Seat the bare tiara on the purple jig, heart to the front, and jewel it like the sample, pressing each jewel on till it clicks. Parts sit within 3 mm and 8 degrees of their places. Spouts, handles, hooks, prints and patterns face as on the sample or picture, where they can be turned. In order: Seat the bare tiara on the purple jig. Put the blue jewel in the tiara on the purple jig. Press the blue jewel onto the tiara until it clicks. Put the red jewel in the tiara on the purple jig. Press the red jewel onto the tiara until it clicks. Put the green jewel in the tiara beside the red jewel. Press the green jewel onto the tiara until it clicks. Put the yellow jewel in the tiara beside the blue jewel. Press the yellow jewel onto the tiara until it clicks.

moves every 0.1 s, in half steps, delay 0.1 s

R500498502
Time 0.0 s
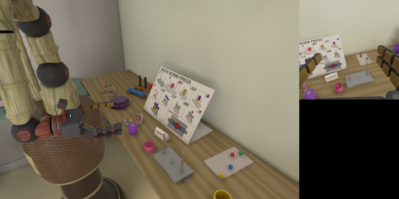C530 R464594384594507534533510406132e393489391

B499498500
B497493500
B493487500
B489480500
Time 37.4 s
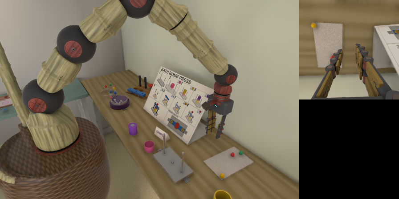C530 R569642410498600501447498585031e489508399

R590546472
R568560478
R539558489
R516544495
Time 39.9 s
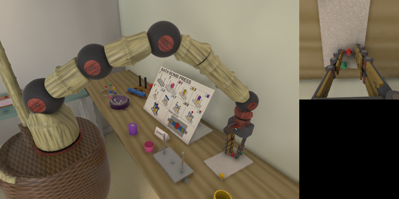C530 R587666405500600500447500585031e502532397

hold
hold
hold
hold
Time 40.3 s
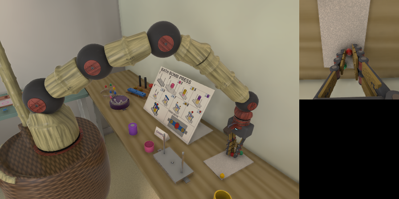C530 R587666405500600500447500585016e503532398

hold
R496464498
R496430500500502500500
R496396500500506500500
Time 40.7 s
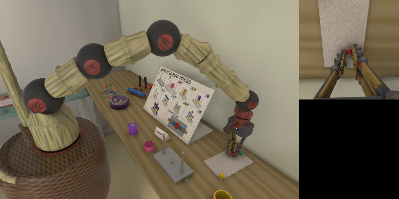C530 R587663405500600501447500585016e502531397

R486390503500510500500
R459400510500512500500
R427420518500512502500
R400450525500510502500
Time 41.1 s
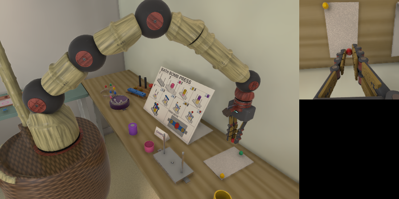C530 R579642407501600501454500589016e491512398

R390472530500510502500
R384490530500512502500
R384496532500512502500
R385498538500510502500
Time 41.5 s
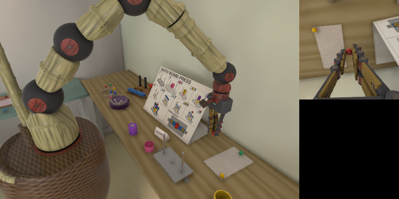C530 R560638412501600500460500592016e482501400

R387496544500510502500
R392496554500512502500
R397496559502512502500
R399496565502510502500
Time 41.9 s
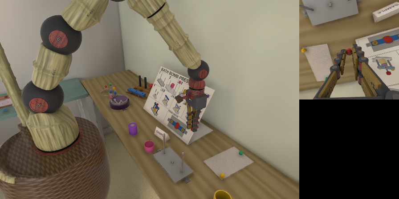C530 R538638422501600500468500595016e470491404

R402496569502510502500
R404496575500512502500
R408498576502512502500
R410498578502510502500
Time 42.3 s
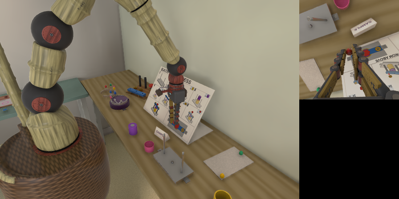C530 R519638436501600500475500597016e460486411

R413496580502510502500
R413496582502512502500
R415496586502512502500
R415496586502510502500
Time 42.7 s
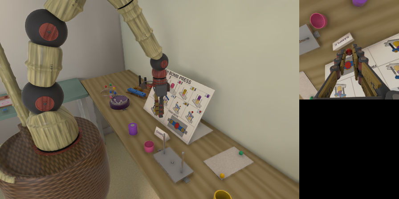C530 R502638452500600500483500598016e450483418

R417496588502510502500
R419496587502512502500
R419496589502512502500
R421496589502510502500
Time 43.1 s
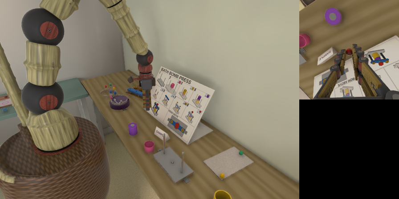C530 R485638469501600500490500600016e442482427

R421498589502510502500e470504551
R421498587502510502500
R421496589504512502500
R421496587504512502500
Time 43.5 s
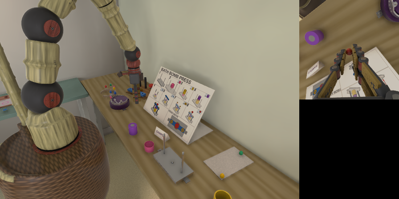C530 R469638487501600500497500600016e435482436

R421494587502512502500
R421496589502510502500
R423498589502510502500
R427502585502510502500
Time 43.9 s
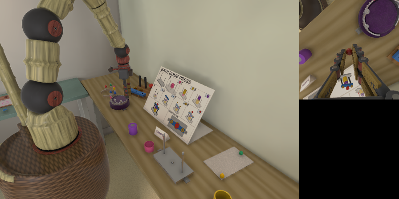C530 R453638505501600500505499600016e427484444

R434510574502510502500
R456522550
R478530524
R497522506
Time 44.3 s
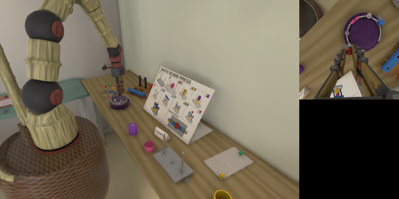C530 R442642518501600500511499599016e421490455

hold
hold
hold
hold
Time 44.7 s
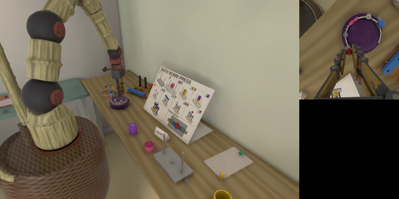C530 R442643518500600501511499599016e422491455

hold
hold
R502496496
hold
R502496496
